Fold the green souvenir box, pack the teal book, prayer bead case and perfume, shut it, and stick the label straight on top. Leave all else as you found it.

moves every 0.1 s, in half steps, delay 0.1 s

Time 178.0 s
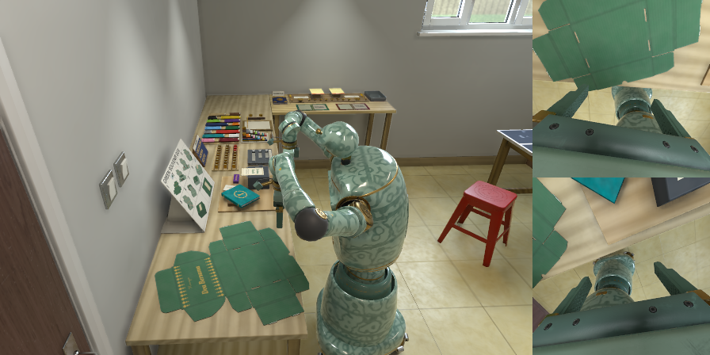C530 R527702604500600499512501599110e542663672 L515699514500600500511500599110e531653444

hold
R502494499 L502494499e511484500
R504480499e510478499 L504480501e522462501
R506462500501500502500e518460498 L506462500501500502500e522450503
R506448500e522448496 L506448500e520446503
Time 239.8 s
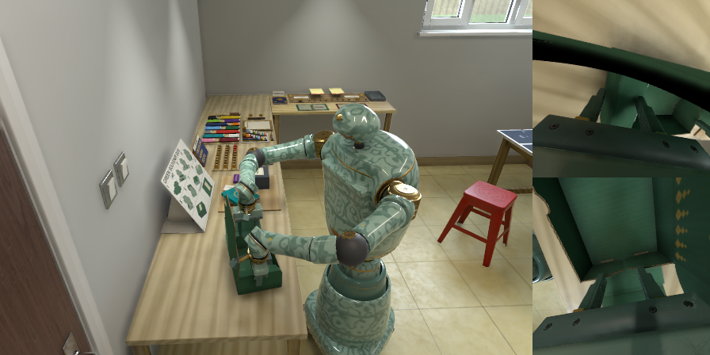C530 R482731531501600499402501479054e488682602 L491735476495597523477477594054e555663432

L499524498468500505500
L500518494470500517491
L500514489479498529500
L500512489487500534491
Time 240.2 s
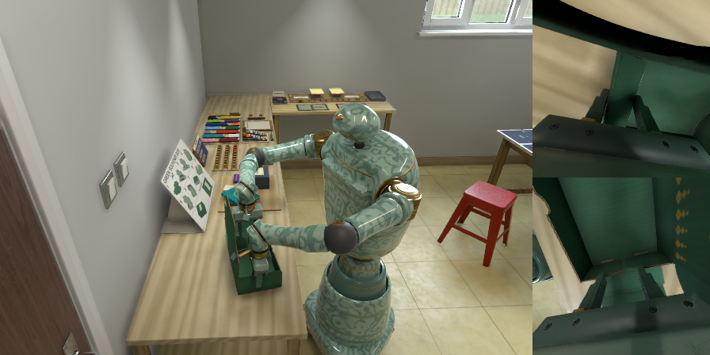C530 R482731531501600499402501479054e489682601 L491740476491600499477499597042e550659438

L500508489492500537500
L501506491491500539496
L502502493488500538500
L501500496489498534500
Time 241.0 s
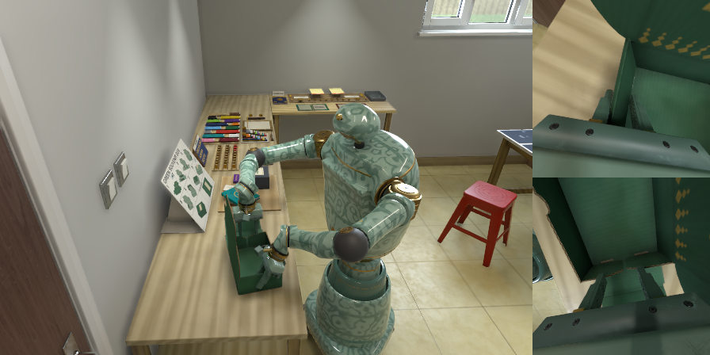C530 R482731531501600499402501479054e489682601 L492742474451586486476502597030e556660431

R504488505503502501500
R505466509500514500500 L497502497498498501500
R506446511497528499468 L499500498
R504442518497536497500e495462521
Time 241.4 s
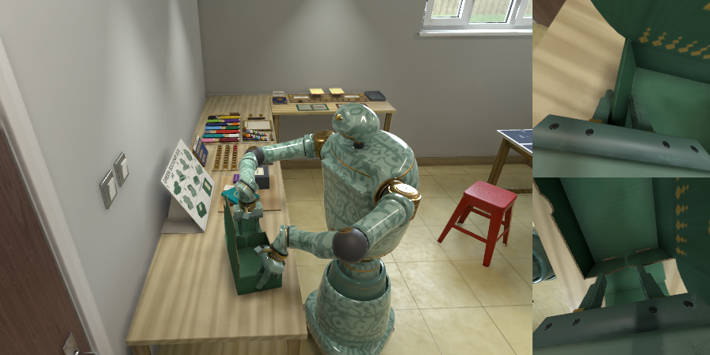C530 R483728532502600500401501483054e488679602 L491742474450586486475502597030e556660431

R499450526498536494500
R491466539497536492500
R486482550495536493500
R484496555496536495500
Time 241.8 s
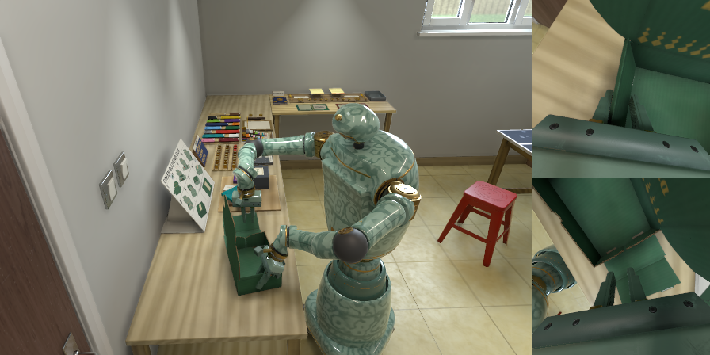C530 R482718537505600497401505509022e487672609 L492742474450586485475502597030e556661431

R482502555498536494500
R482504557498536494500
R482504557495536493500
R480504558495536493500
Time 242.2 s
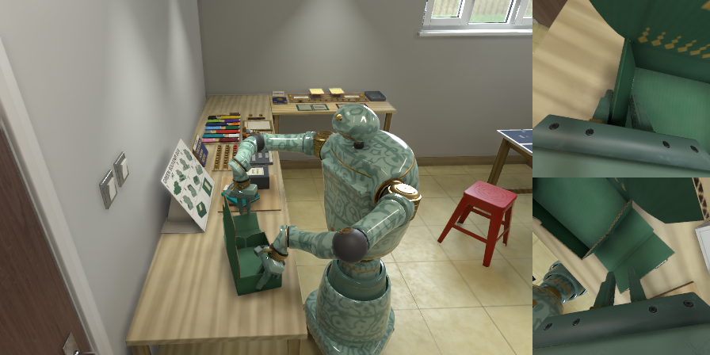C530 R478718549507599493407509535022e490671622 L491742474450586485475502597030e556661431

R480504558498534494500
R482504555498536494500
R484506555498536494500
R483516553496536495500
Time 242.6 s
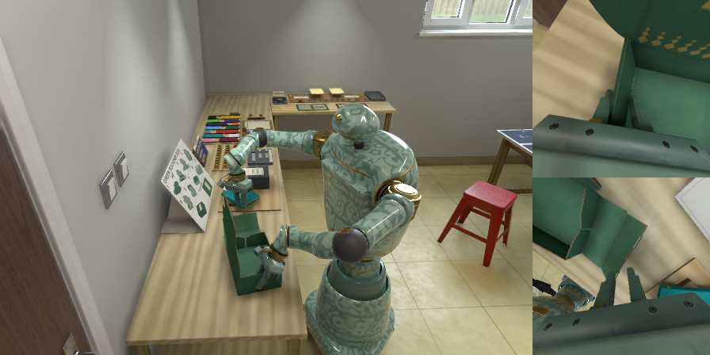C530 R474719561509599488420515558022e495671634 L491742474450586485475502597030e556661431

R483526547496534495500
R485540535498536494500
R488550521498536494500
R490558508498536494500
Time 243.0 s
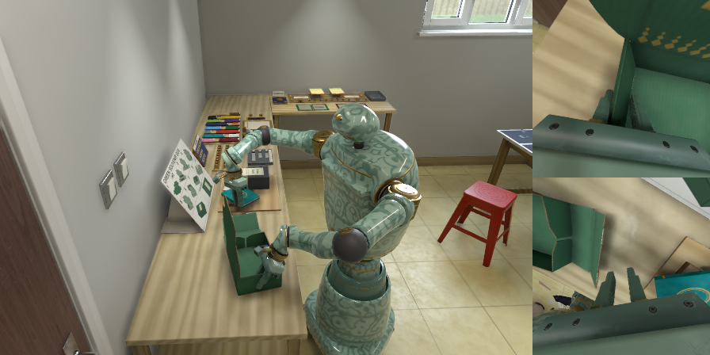C530 R470724571509598483439519577022e500673642 L491742474450586485475502597030e556661431

R494560500496536495500
R496560495496536495500
R498554494494534496510
R503532478485528495500
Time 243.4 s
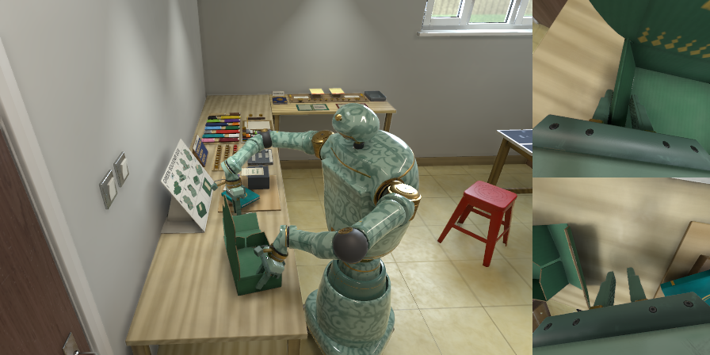C530 R469737571509597478462524589022e501677644 L491742474450586485475502597030e556661431

R508506463474520492516
R510480456469512492500
R510464458468504493506
R511454460468500493500
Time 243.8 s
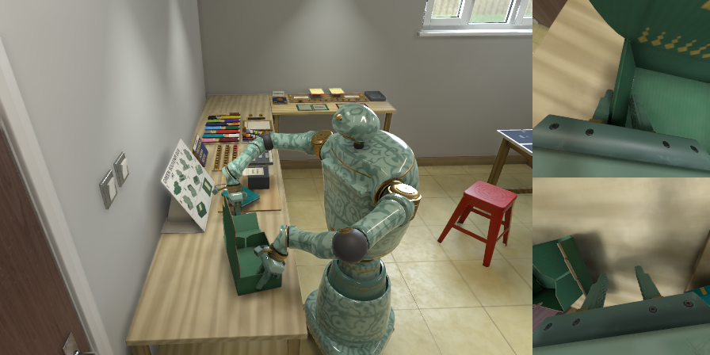C530 R469739565509592462478539589048e503681645 L491742474450586485475502597030e556661431

R511450460469500492500
R511452454479500495500
R513456447
R515462441
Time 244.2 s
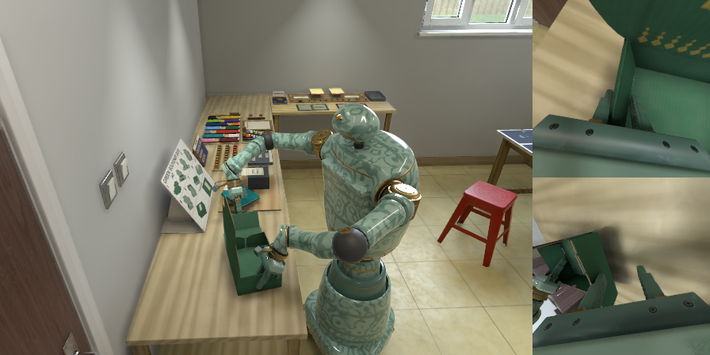C530 R472729556514582444481557580054e504681646 L491742474450586485475502597030e556661431

R516470439
R516478437
R516486437
R514494444501500502500
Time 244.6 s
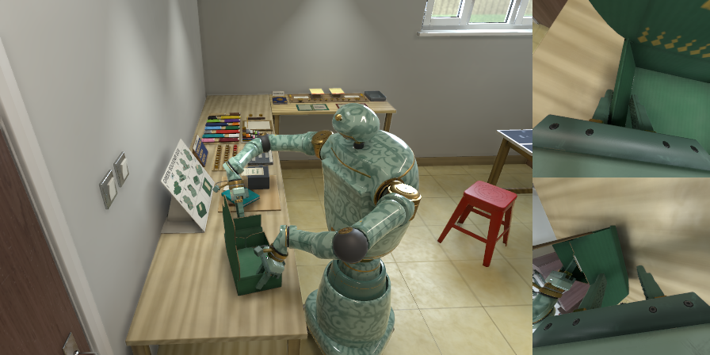C530 R475723543514582444481558579054e498680638 L491742474450586485475502597030e556661431

R513500453
R511508460
R510516462
R509524465
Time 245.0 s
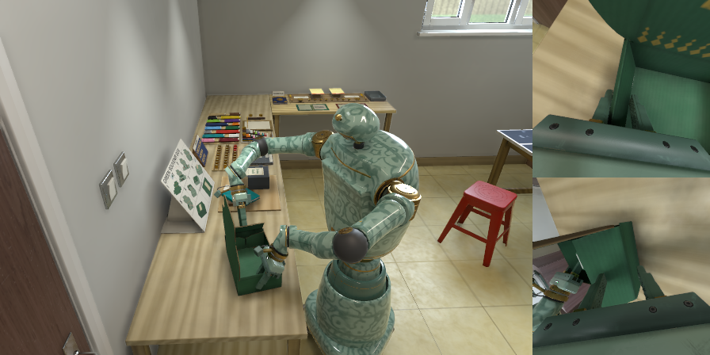C530 R477723532513582444480557579054e495681630 L492742474450586485475502597030e556661431

R509528471
R507526478503500501500
R505524485505500502500
R503520490514500503500
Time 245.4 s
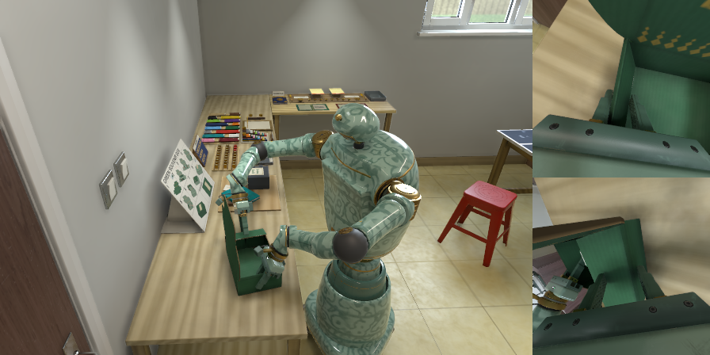C530 R479728526513582444480557580054e493684624 L492742474450586485475502597030e556661431

R502518495524500506500
R502518495532500507500
R501520497537500508500
R499522498538500510500
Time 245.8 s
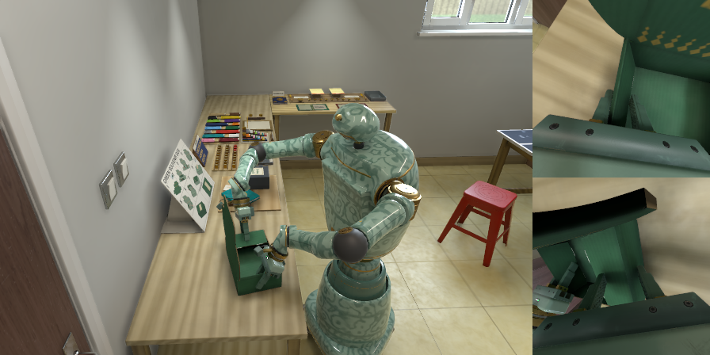C530 R479732524510590457479544587054e490682617 L492742474450586485475502597030e556661431

R499524498538500510500
R502526499535500509500
R500526500533500509496
R499522504526500520500
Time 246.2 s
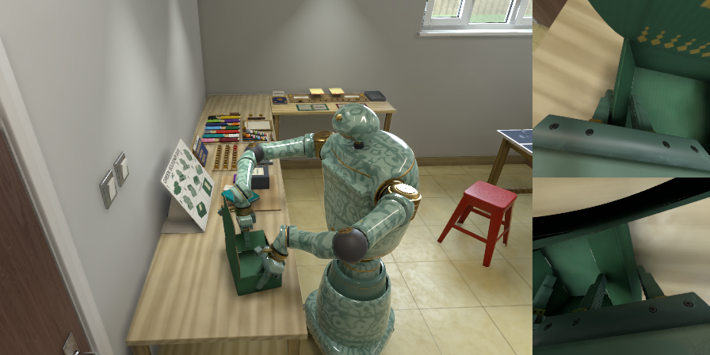C530 R479738524504598482477518596054e488677604 L492742474450586485475502597030e556661431

R498516507519500529492
R500512511507500536500
R498510511496500537491
R498508511492500537500
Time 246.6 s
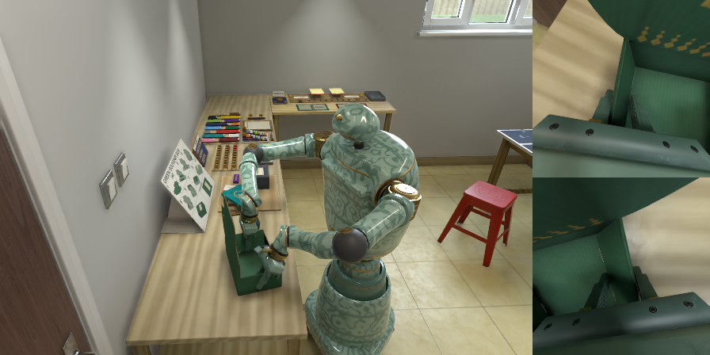C530 R479742525485599496476501597042e487675597 L492742474451586485475502597030e556661431

R497506510491500539496 L500500500
R500504506493500539500
R501500504496502536500
R501500502500502523500
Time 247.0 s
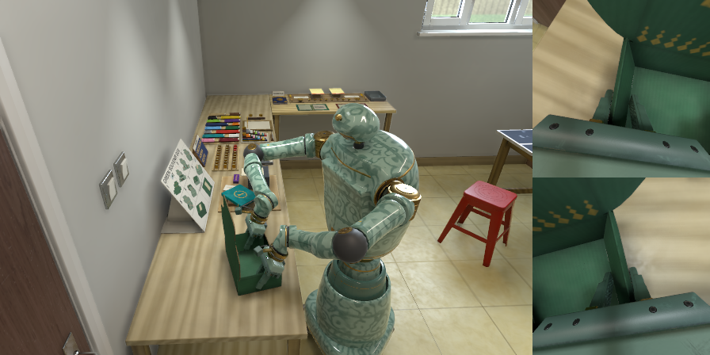C530 R479742526461592490476500597030e487676600 L491742474451586485475502597030e556661431

hold
hold
R500500500500500500500 L500500500500500500500
hold
hold
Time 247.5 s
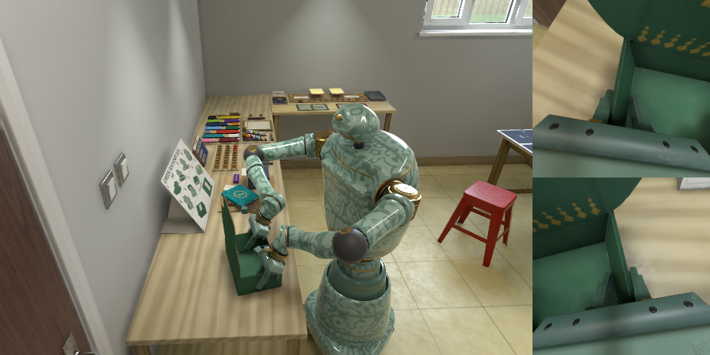C530 R479742526449585489477499597031e487677598 L491742474450586485475502597030e556661431

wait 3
R499502503502502499500
R499504504 L502498499
R498504505
hold
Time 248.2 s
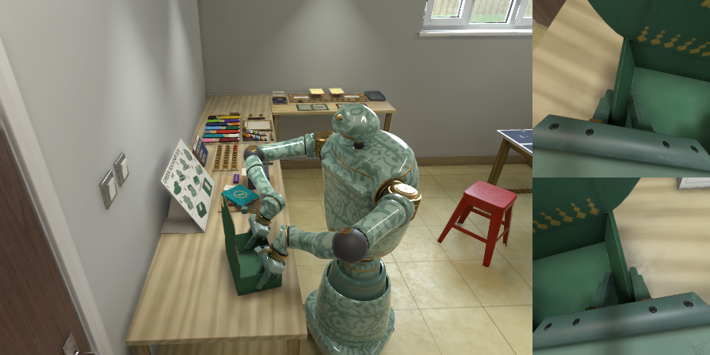C530 R479742526450586490478499598030e487677598 L492742474450586486475502597030e556661431

hold
hold
R497502516505504502510 L503498486494498500510
R493500528508506506500 L508498474490496501500
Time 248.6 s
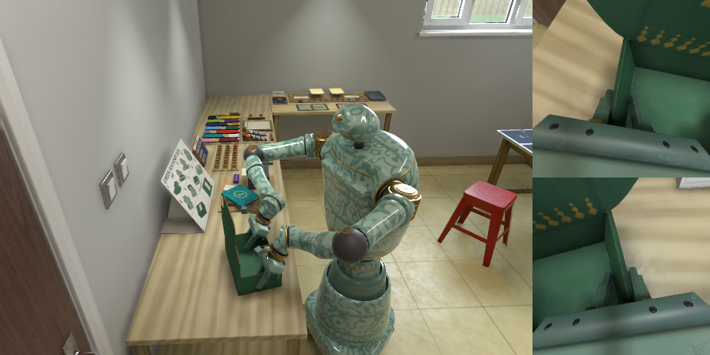C530 R479743527449586490478498598032e487677598 L492742474451586485475502597031e556661431

R494498530508504504500 L509496471
R494494525 L508494474496498501500
R495496523503500501500 L506496476
R496496518 L506498481
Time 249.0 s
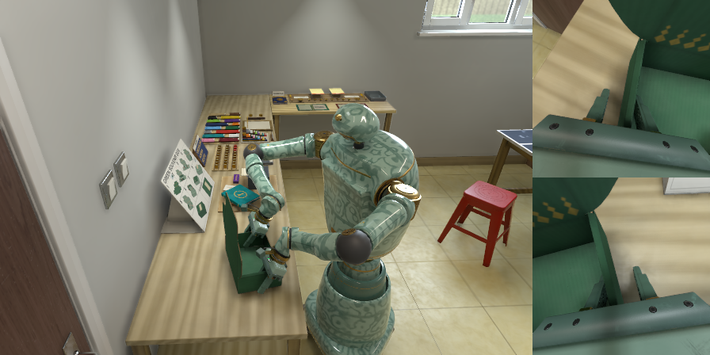C530 R478742532448585494480495598042e487676601 L493741469450585481473505596041e558660429

R497498516 L503498484
R497500514 L503500484
R496510512503502501507 L503508486497498499507
R496520512 L504518488496498499500
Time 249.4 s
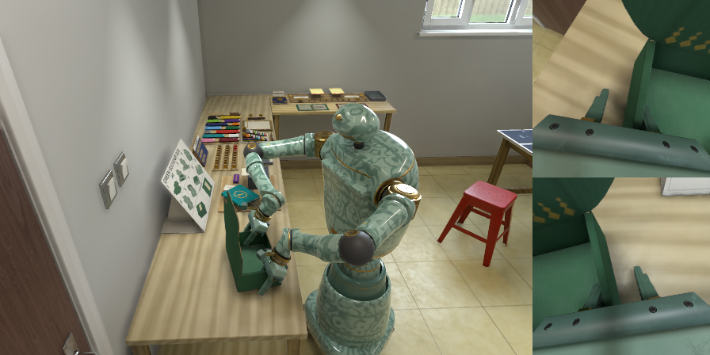C530 R478742533448585493479496598044e487676603 L493741468450585483474504596044e559660428

R495524510 L502524489
R495526510 L500522489
R496528508 L501524491
R496528506 L501524491
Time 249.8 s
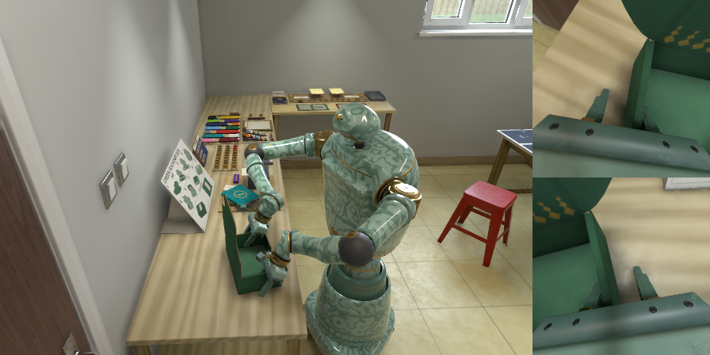C530 R478744533449586493479496598043e488677603 L493744468451586484474504596043e559662428

L501522491
hold
hold
R499498492502500506500 L496496506497502503500
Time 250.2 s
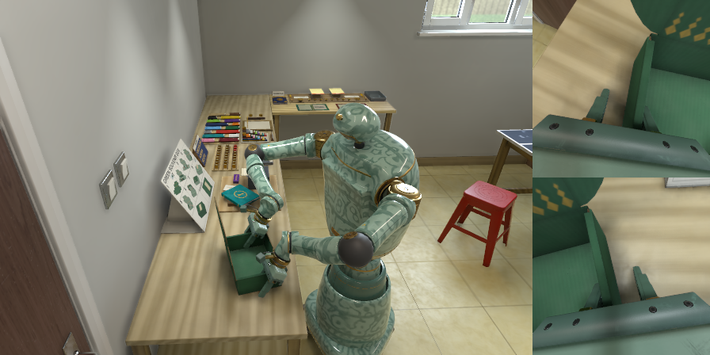C530 R478745533449586493479496598042e488678603 L493744468451586483474504596042e559663428

R503474480498498505500 L494470519499502504500e494478506
R513442483498500505500 L503438520
R525418498 L522416513
R534404507 L533402509499500503500
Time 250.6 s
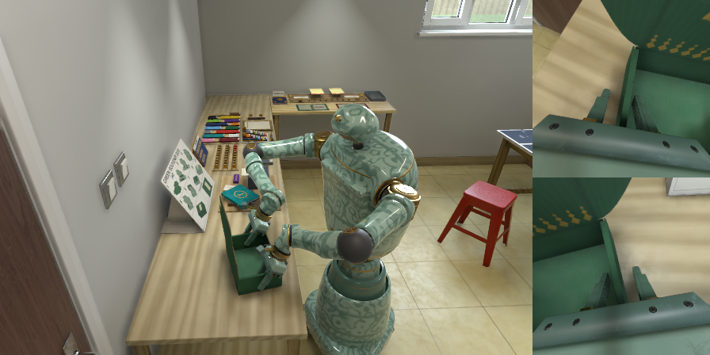C530 R479737530449585491478497598040e487675602 L494736471450585484474503597040e559658429

R534398507 L535398509
R532404507 L531404508e530430496
R528416507e502458495 L526416508e528436501
R517450505e506450494 L517450505
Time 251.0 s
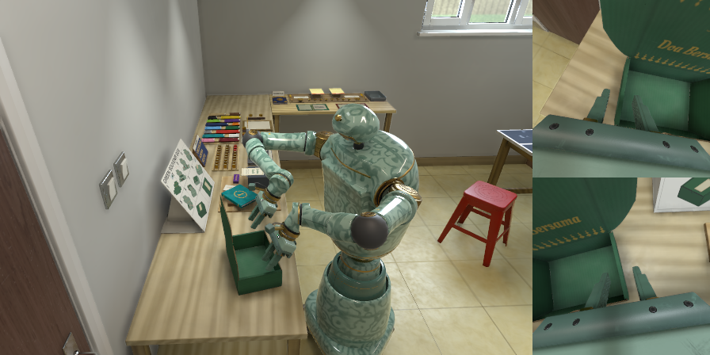C530 R487717532447585491478497598040e487661601 L501716473449584484475503597040e565645426

hold
R500498500
R500500500 L500500500
hold
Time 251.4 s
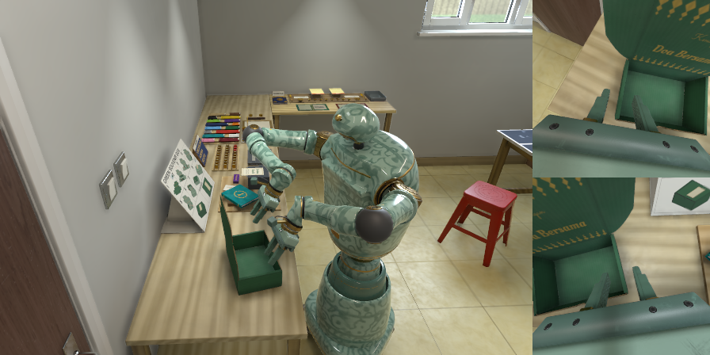C530 R488713532448585491478497598040e487654601 L502712473449585484474503597040e567640427

hold
hold
L503498501
hold
hold
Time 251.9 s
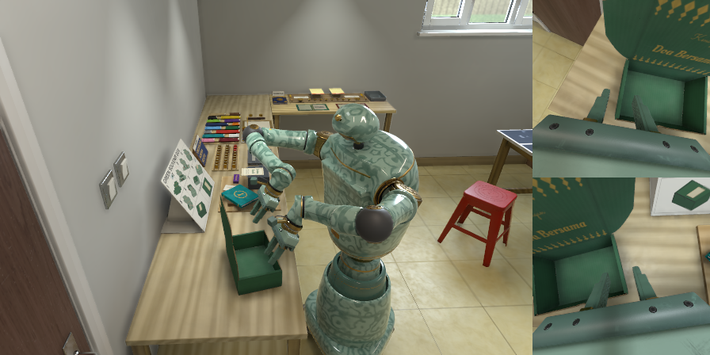C530 R488713532448585491478497598040e487654601 L502711473449585484475503597040e568639427

L500498500
hold
B498498497
B493492485
B485485469
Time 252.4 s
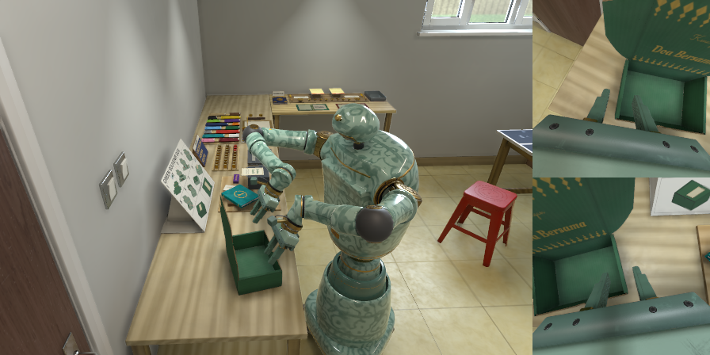C530 R488713532448585491478497598040e487654601 L502711474449585484475503597040e568639427

B480481460
B482482464
B490490480
hold
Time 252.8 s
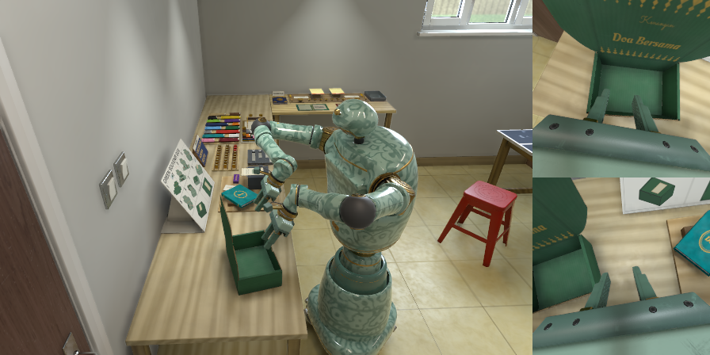C530 R490713552447585496487497599040e497654622 L499711492448585488483503599040e559639441

hold
hold
hold
hold
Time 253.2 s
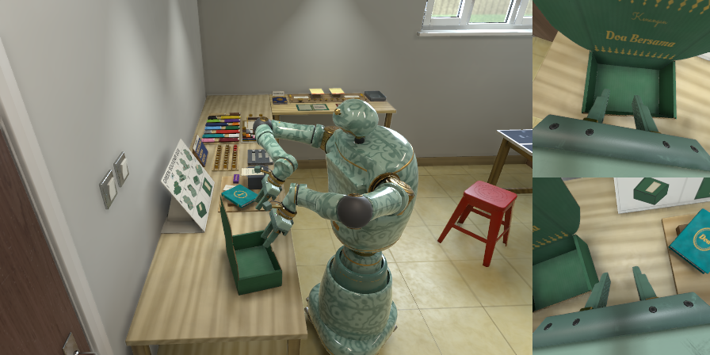C530 R491713555447585497489497599040e498654624 L499711495448585490485503599040e559639442

hold
hold
hold
R489496523 L501498527509500501500
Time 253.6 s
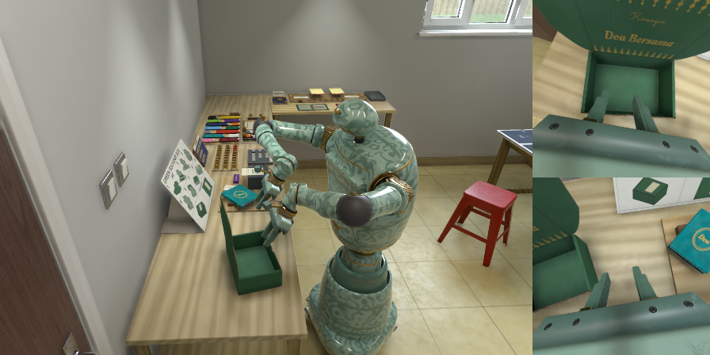C530 R491713555447585497489497599040e498654624 L499711495448585490485503599040e559639442

R475492547 L501498555518498502500
R458488572 L499496585529496503500
R449484588 L499494604535496502500
R445484596499500498500 L500494613537496504500
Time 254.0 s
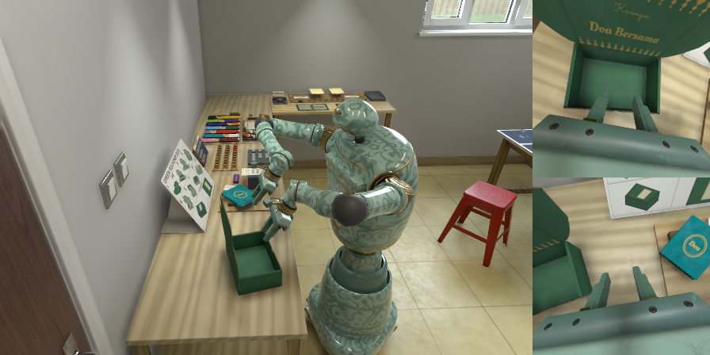C530 R486711564447585497489497599040e500655635 L499711506447585499484491598040e555640445

R446484598 L501494614538496505540
R444484599 L501494614540498505540
R445484596 L500496613539498503540
R445484596 L500494613539496503510e461538544
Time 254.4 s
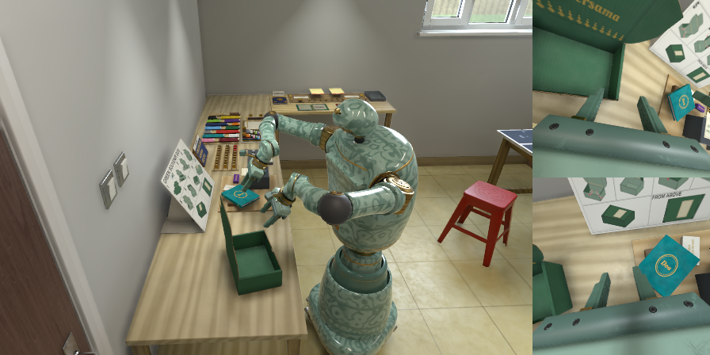C530 R474708585447585496489497599040e510659658 L498710530444581520482465592075e547646452

R443484597500500500500 L500494613540496505500e462544548
R443484597 L500494613540496505500
R445484596 L500494613540496505500
R445484596 L500494613538496505500
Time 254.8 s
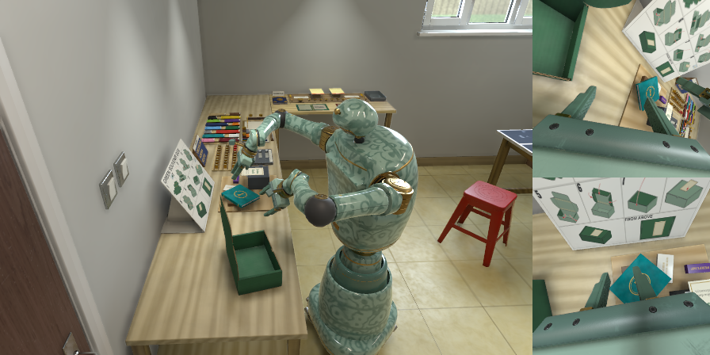C530 R461705606447585496489497599040e522662671 L498709553441571539480441578085e538655462

R446484594500500500500 L500494613538496505500e477606559
R459486574 L499494611540496505500e491640563
R471490551 L498498607540496505500e507658574
R485494524 L497506605538494505500e528660584
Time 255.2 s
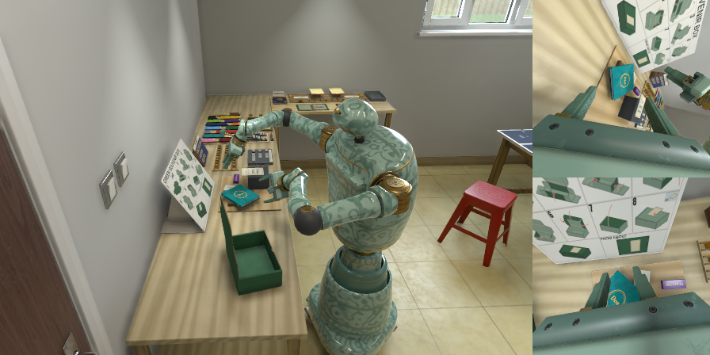C530 R451702625447585496489497599040e529663677 L498708578439556555481421558085e533676475

R496496508 L496518601538494505500e549656591
L492552577538494505500e579656572
L489584546536494504500e600648549
L493584522529496504500e596614529
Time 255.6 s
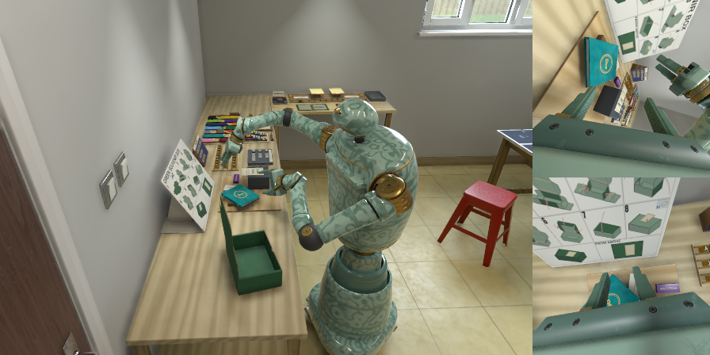C530 R449701628447585497489497599040e530663678 L496713599435537566481408534085e543708492

L497564510521498505500e573574520
L499536503e542538510
hold
hold
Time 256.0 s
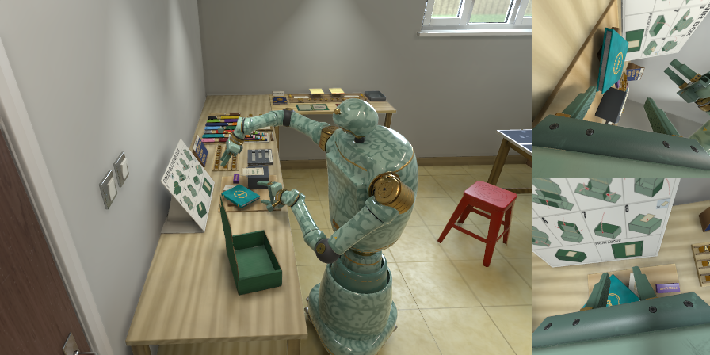C530 R449701628447585497489497599040e529663678 L494726602433525570483403518085e557725497

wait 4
L500500500
hold
L502500499
hold
hold
L491512516
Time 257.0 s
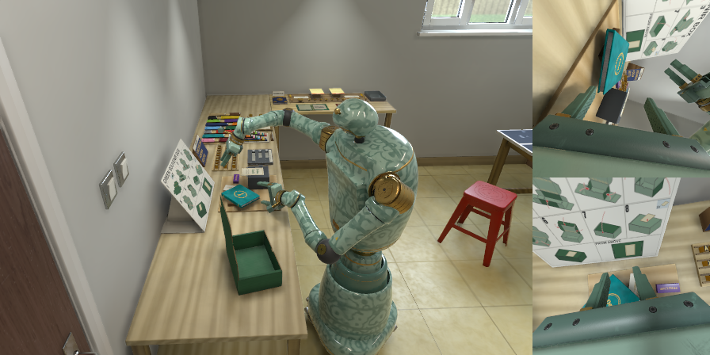C530 R449701628447585497489497599040e529663678 L494726602433525570484403518085e558726497

L480524533
L474524539
L472516535
L475510530
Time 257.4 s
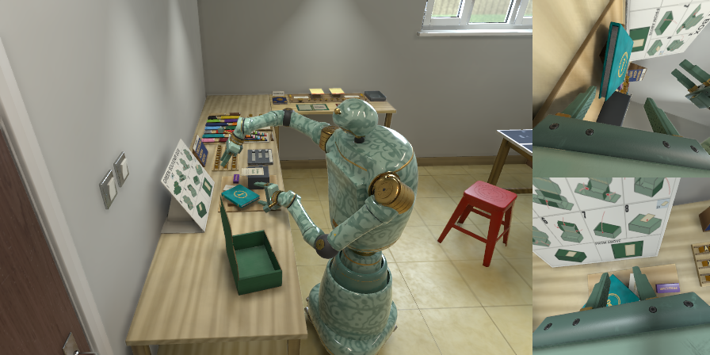C530 R449701628447585497489497599040e529663678 L490731608433524570484403518085e558725503

L477508525e487482530
L481506519e488484521
L488504515
hold
